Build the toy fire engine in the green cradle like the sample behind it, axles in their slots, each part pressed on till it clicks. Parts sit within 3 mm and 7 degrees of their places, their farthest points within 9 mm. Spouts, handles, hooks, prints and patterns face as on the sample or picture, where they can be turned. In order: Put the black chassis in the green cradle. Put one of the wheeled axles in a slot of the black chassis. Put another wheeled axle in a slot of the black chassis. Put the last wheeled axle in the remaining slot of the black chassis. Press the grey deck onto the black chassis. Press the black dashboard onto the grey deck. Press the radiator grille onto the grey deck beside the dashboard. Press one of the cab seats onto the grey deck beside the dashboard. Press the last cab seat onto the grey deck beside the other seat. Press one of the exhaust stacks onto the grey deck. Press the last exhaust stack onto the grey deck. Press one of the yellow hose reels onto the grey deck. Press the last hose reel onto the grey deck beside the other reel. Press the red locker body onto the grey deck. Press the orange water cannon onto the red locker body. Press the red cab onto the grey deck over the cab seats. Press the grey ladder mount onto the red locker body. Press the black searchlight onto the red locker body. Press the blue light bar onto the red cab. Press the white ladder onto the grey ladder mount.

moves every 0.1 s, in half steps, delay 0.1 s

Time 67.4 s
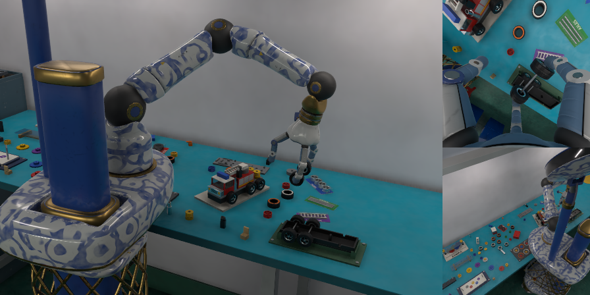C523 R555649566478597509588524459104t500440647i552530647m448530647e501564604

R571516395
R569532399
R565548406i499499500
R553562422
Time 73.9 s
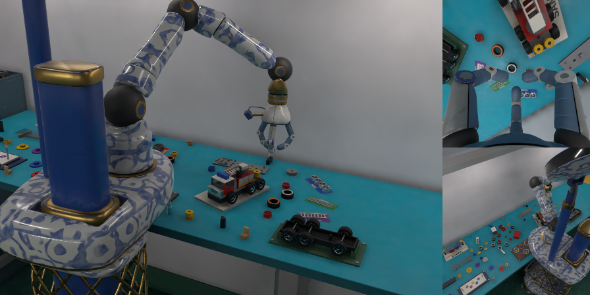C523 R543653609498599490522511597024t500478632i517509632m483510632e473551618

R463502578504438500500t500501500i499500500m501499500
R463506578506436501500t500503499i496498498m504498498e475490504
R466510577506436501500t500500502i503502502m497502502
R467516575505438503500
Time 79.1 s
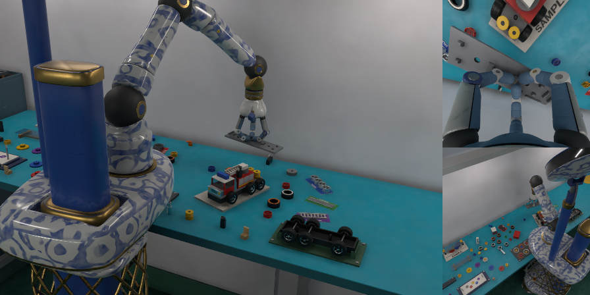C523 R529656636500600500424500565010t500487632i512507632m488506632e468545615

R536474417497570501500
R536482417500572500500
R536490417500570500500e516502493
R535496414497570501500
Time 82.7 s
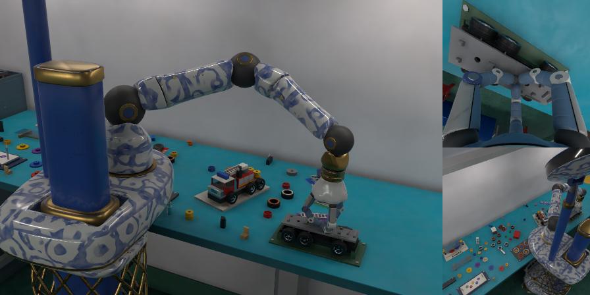C523 R572677535495600500590505458010t500487632i512507632m488506632e518583584

R500514500
R500512500
R500512500
hold
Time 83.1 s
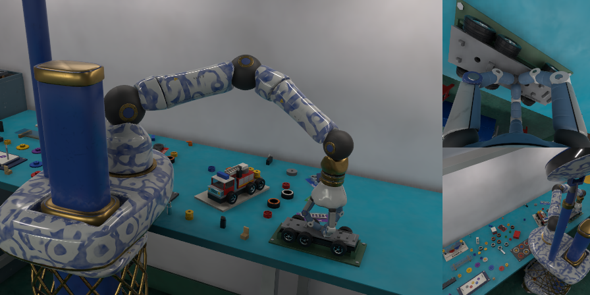C523 R572680535495600500590505458010t500487632i512506632m488506632e518584583

R500502500
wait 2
R500510500
R500518500
R500524500i492494494
R499530502i490495494m510495494
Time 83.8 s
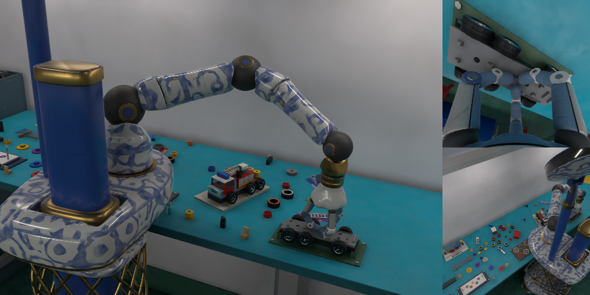C523 R572681535495600500591504458011t500486632i512506631m488506631e519585583

R499528502
hold
hold
hold
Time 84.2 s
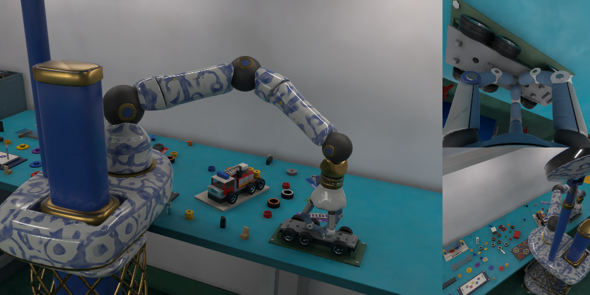C523 R572682535496600500591504458011t500486631i512506630m488506630e519585583

R500518500499500502500t500506498i493497497m507497497
R500510500t500502499i498499499m502499499
R500504500t500499500i501500500m499500500
R500498500t500498500i501501500m499501500
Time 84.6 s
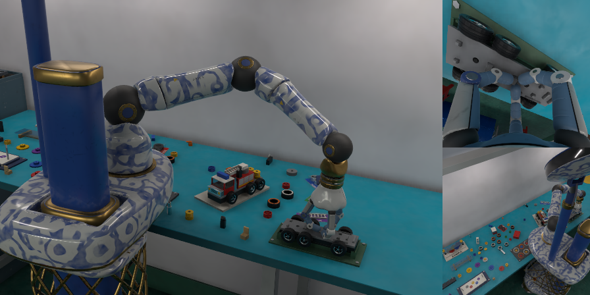C523 R572682535495600500590504458011t500486631i512506630m488506630e519585583

Rt500497500i502501500m498501500
R500498500t500497500i503502500m497502500
R500496500t500493501i506504501m494504501
R500494500i506504502m494504502e499502506
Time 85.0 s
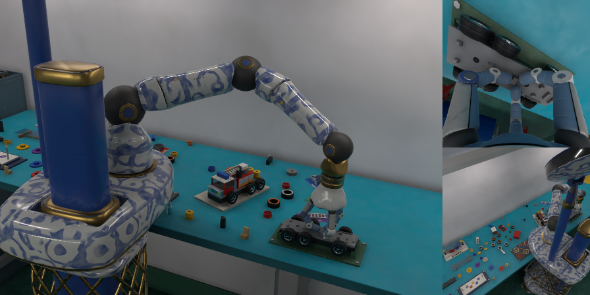C523 R572682535495600500590505458015t500483631i514507630m486507630e519585583

R499490502t500495501i505504502m495504502
R499486502t500497501i503503502m496503502
R500478500i502502501
R498472499
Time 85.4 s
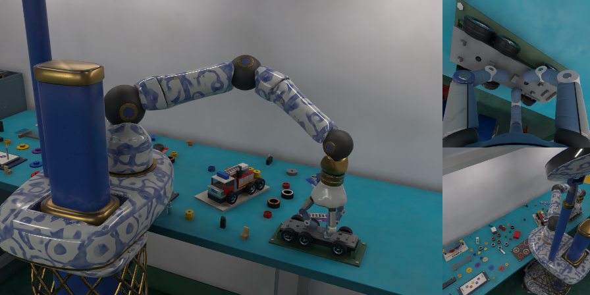C523 R572680536495600500591504458029t500477632i519511632m481511632e518585584

R498472499
R500476500
R500482500
R500488500
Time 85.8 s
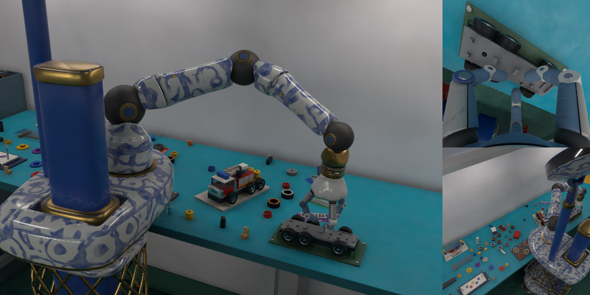C523 R571674535495600500590504458032t500476632i520512632m479512632e517581584

hold
hold
hold
Rt500498502i502501502m498501502
Rt500486511i513507511m488507511
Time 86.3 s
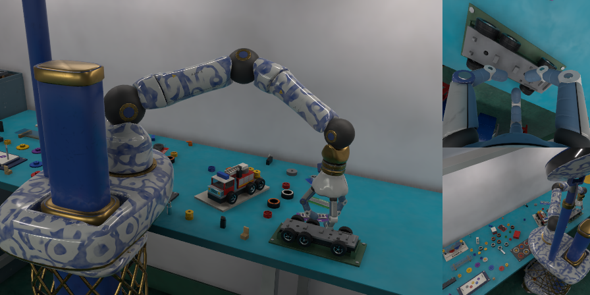C523 R572673535495600500590505458032t500476632i520512632m479512632e517580584

Rt500466516i531518516m469518516
Rt500455513i542524513m459524513
Rt500459504i538522504m462522504
Rt500472498i524514498m476514498
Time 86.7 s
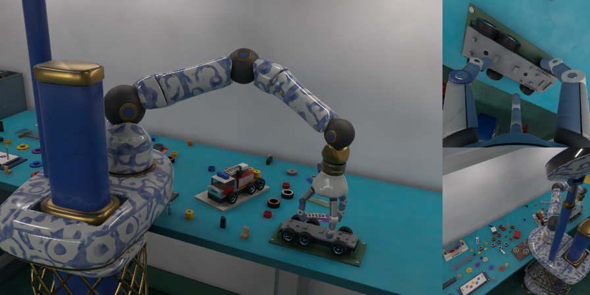C523 R572673535495600500590505458108t500438649i554531649m446531649e517580584

hold
hold
hold
R500492500t500510500i495497500m505497500
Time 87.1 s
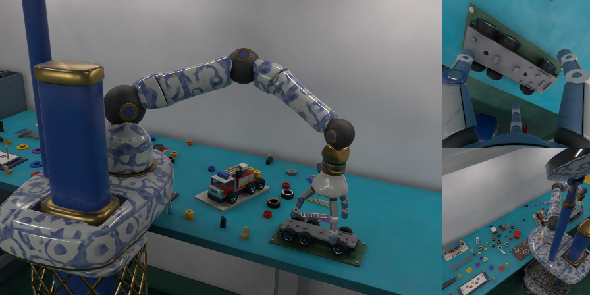C523 R572673535495600500590505458142t500418647i570541647m430540647e517580584

R499486502t500515500i490494500m510495500
R499478506t500512500i490494500m510494500
R498474512t500508500i490494500m509495500
R495476525t500505500i490494500m509495500
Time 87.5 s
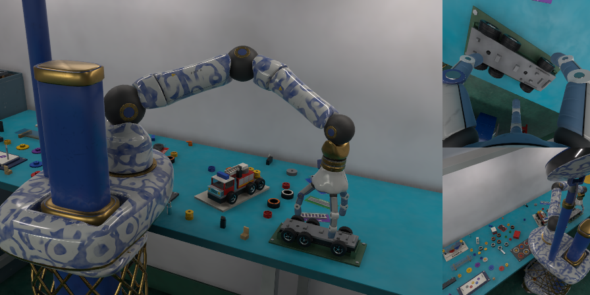C523 R571669536495600500590504458123t500432647i560535647m439535647e516579585

R493480540500498500500t500505500i490494500m509495500e484488532
R492488555500494500500t500505500i490494500m509495500
R489496565500490500500t500506500i490494500m509495500
R486500573500482500500t500507500i490494500m510495500
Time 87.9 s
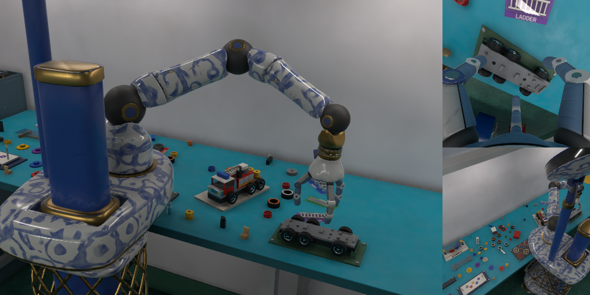C523 R570666545495600500592504460102t500438647i549528647m449529647e513576591

R486500577498472499500t500508500i490494500m510494500
R485500579498466499500t500508500i490494500m510494500e467486550
R486500577499462497500t500508500i490494500m510494500e466488548
R486500577499458497500t500508500i489494500m510494500e465486542
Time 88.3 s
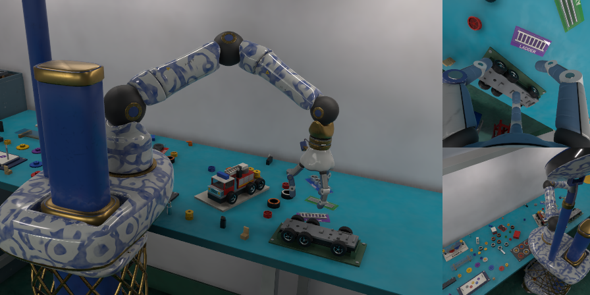C523 R567666561497600498598503480078t500447647i537522647m461523647e507572601

R487498575499458497500t500509500i489494500m511494500e465484538
R487500575499458497500t500512500i489494500m511494500e466486536
R486500577499458497500t500512500i490494500m511493500e465486533
R484500576499458497500t500513500i495497500m507496500e464486530
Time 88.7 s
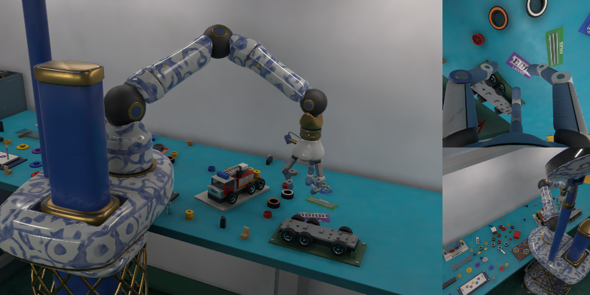C523 R564666577500600497599501511052t500459647i525515647m473516647e499569609

R484498576501458498500t500513500i496497500m505497500e466488527
R486500577501458498500t500513500m504498500
R487500575501458498500t500503499i493496498m507496498
R487500575502458497500t500502500i499500500m502499500
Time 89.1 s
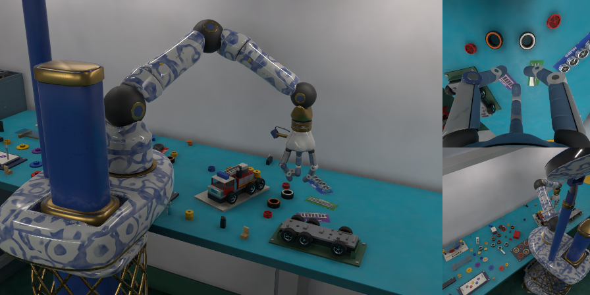C523 R561666593502600497591499541032t500475647i520511647m479512647e492566616

R487498575502458497500t500502500
R485498574502458497500m498501500
R485500574502458497500e473496519
R486500577502458497500
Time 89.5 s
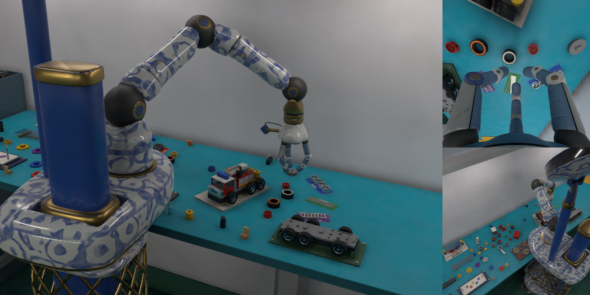C523 R559666609505600499575497567029t500477647i519511647m481511647e486564619

R487500575502458497500
R488498574502460497500
R487498575501458498500
R486498577503458499500
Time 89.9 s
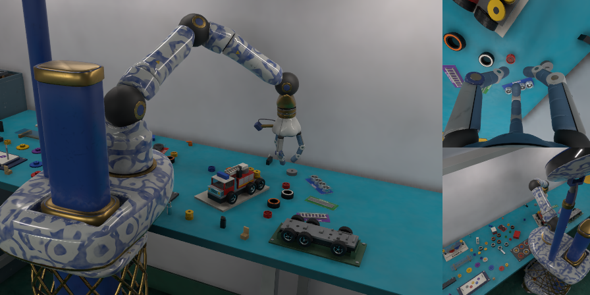C523 R556666625507600502551495586029t500477647i519511647m480511646e481563622

R484500576504458498500
R485498574504458498500e489506512
R487498575504458498500e490510513
R487500575504460498500
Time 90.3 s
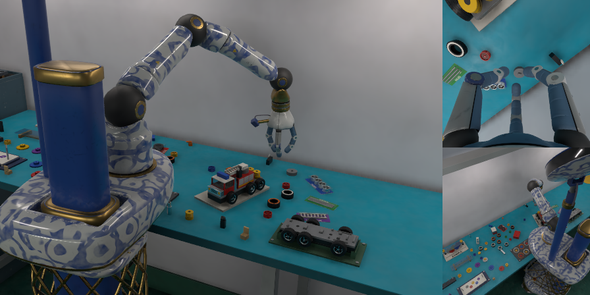C523 R553666641507600505522493597029t500477647i519511647m480511646e479564625

R488502574503462499500
R488504569503468499500
R490510566503474499500
R489518556503484499500
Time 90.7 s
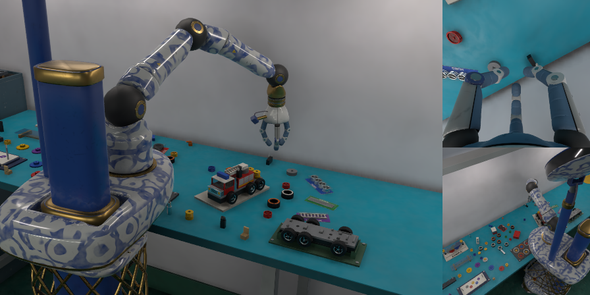C523 R551667657506599509497492600029t500477647i519511647m480511646e478567627

R491524548503490499500
R494528535
R495528525
R497526514500500500500
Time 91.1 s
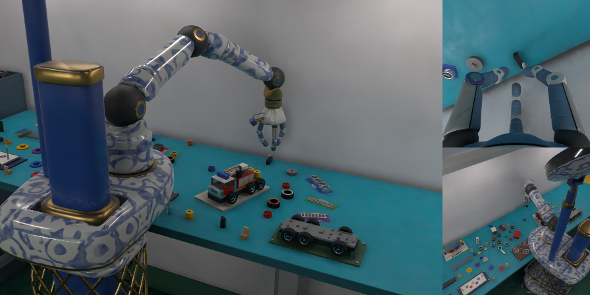C523 R549672666505599510490491599029t500477647i519511647m480511646e479573629

R501522507
R501518503
R500512500
hold
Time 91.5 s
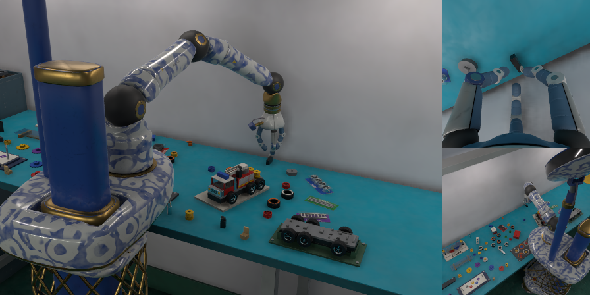C523 R549677667505599510490491599029t500477647i519511647m480511646e480577630

hold
R500500500
hold
R500502500
R500514500
R500528500e502520505
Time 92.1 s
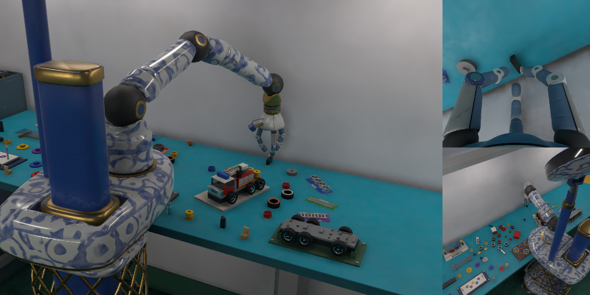C523 R549677667505599510490491599029t500477647i519511647m480511646e480577630

R500536500e503526506
R500534500e509524505
R501528498e505518503
R501518498
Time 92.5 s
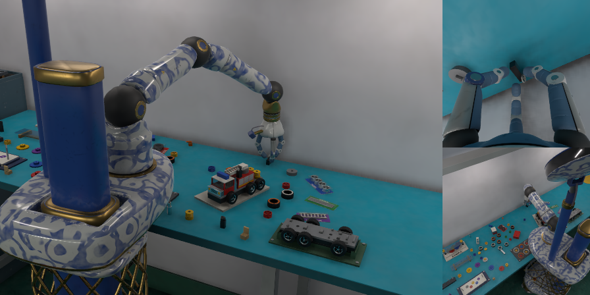C523 R549685667505599510490491599029t500477647i519511647m480511646e481582631

R500510500
hold
hold
Rt500504500i497498500m502499501
Rt500506500i495497500m504498501
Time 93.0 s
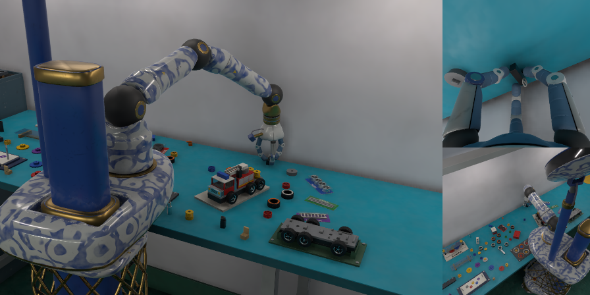C523 R549687667505599510490491599029t500477647i519511647m480511646e482583632

Rm504498500
Rt500506500i495497500m505497500
Rt500506499i495497499m506497499
Rt500506499i499499499
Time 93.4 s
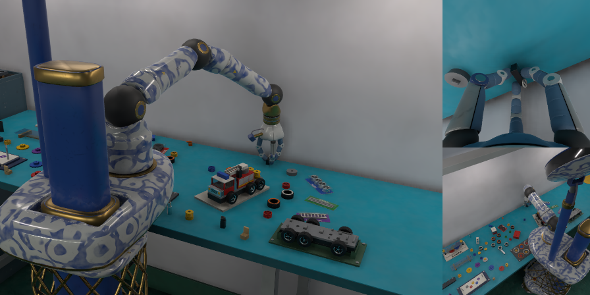C523 R549687667505599510490491599019t500484647i515509648m484509647e481583631

Rt500500499m506497499
Rt500499500m506497499
hold
Rm506497499
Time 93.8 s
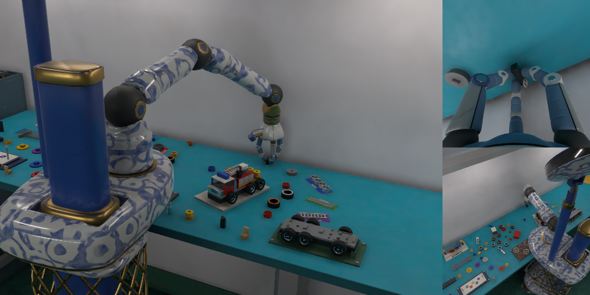C523 R549687667505599510490491599015t500485647i517509647m488506647e481583631

Rm506497499
Ri498500499m506497499
Rm507497499
Rt500504498i493498497m506498496
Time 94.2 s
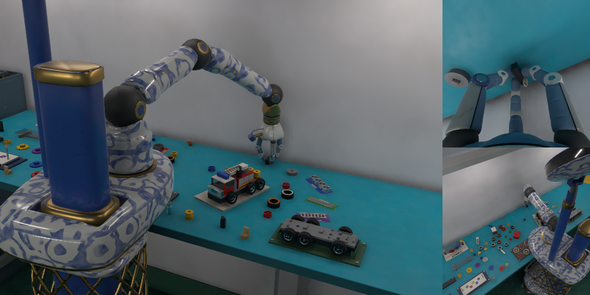C523 R549686667505599510490491599014t500485647i518509647m491504648e481583631

Rt500509496i487494494m512495492
Rt500513494i481491490m517492488
Ri481491490
hold
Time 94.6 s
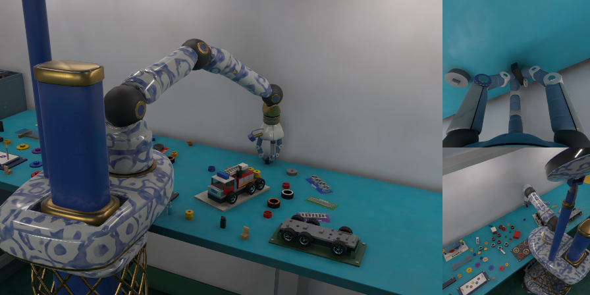C523 R549687667505599510490491599007t500490645i516508647m494501645e481583631

Ri482490490m515496491
hold
hold
R501484498m515496492
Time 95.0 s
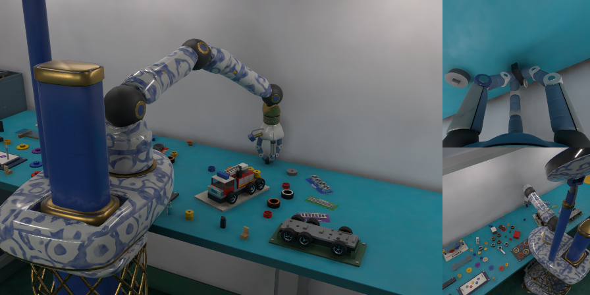C523 R549687667505599510490491599006t500491645i516508646m494500645e481583631

R500468496i482490490
R504446484i482489490
R509430468t500508495
R518424436
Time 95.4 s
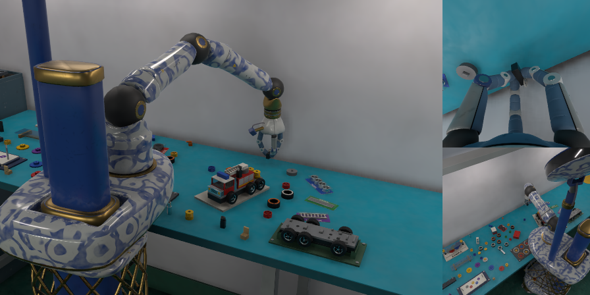C523 R549678665505599510490491599006t500490645i516508646m494500645e481579630

R526430409m515497491
R534452388501500503500m515497492e518448460
R535474377
R535490373
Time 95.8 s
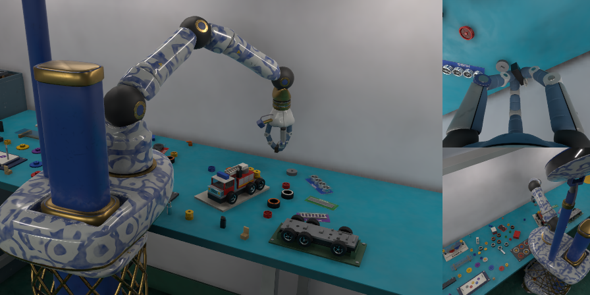C523 R555666646505599511490490599006t500490644i516507646m494500645e482565623

R536496371
R536500371499500502500
R538500372501500503500e545494449
R538498372e545498449
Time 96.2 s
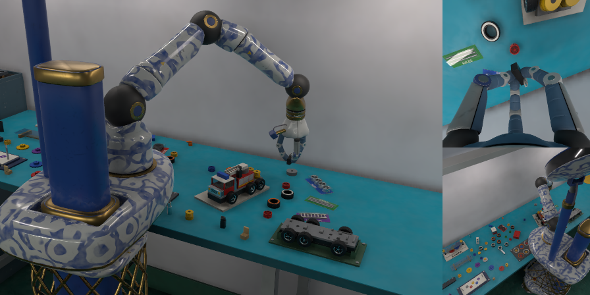C523 R562665619503599511490489599006t500490644i516507646m494500645e490560612

R537500369e545502445
R536500371i482489490m515498492e545504441
R535500373499500502500e547510437
R536498371e548514435
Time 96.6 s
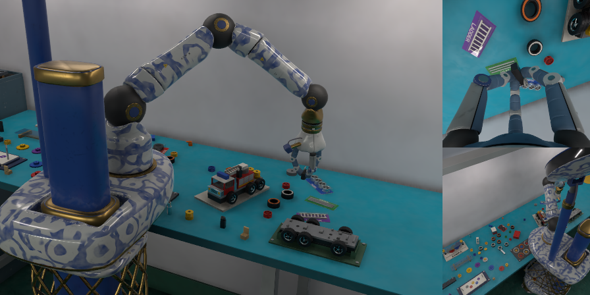C523 R570665592503599512490489599006t500490644i516507647m494501645e500560601

R536500371e546518432
R537500369500502500500e546526427
R536498371e545532424
R536498371502500501500e541536420
